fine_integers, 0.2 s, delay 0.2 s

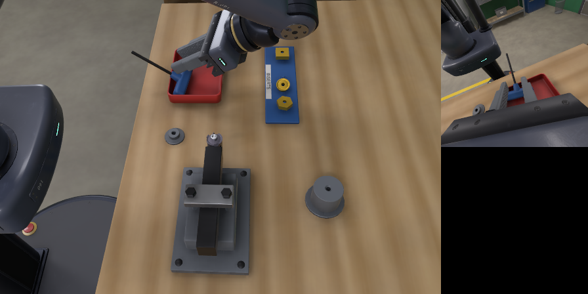R 419 175 70, -82 18 -54, 21 98 0, 30. Base. Camera 516 -365 559, -5 57 -82, 100 0 -6
41911,17459,7012,-2279,-21343,-1259,3000,0,0,0

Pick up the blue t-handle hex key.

39094,17772,5248,-2041,-20920,-1189,2000,6,10,1
